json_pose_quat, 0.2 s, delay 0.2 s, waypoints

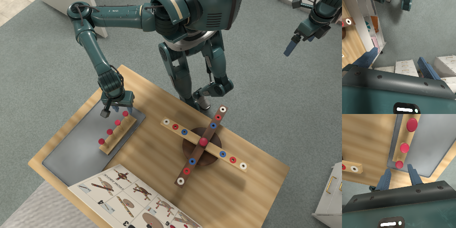R 169 -527 141, 1 0 -100, -64 -77 -1, 46. L 398 124 312, 0 0 -100, 0 100 0, 110. Base. Camera 606 -571 965, -34 21 -91, 56 83 -2
{"right": {"position": [0.169, -0.527, 0.141], "rotation": [0.001, -0.939, 0.343, -0.007], "gripper": 0.046}, "left": {"position": [0.398, 0.124, 0.312], "rotation": [0.000, -0.001, 1.000, 0.000], "gripper": 0.110}, "base": [0.000, 0.000, 0.000]}

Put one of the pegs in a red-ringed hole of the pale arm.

{"right": {"position": [0.171, -0.528, 0.119], "rotation": [0.001, -0.939, 0.343, -0.006]}}
